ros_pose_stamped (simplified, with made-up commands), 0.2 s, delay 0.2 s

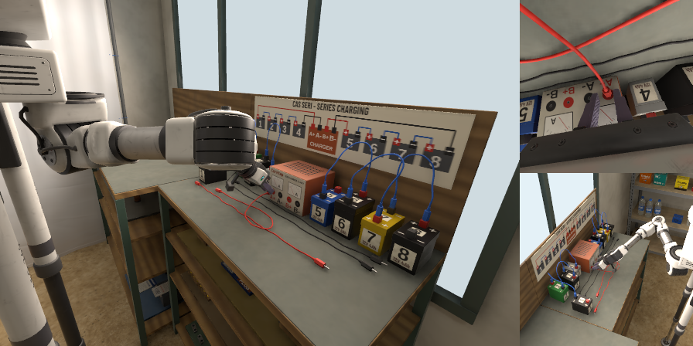R 771 -14 58, 70 1 -72, -2 100 0, 25. Base. Camera 236 -636 410, 59 74 -33, 79 -61 4
pose: {position: {x: 0.7705, y: -0.0139, z: 0.0579}, orientation: {x: -0.007, y: 0.926, z: 0.003, w: 0.377}}
gripper: {position: 0.0254}
base: {forward: 0.0000, left: 0.0000, turn_left: 0.000}

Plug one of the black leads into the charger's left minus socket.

pose: {position: {x: 0.7368, y: -0.0716, z: 0.0866}, orientation: {x: 0.060, y: 0.921, z: -0.025, w: 0.383}}
gripper: {position: 0.0294}
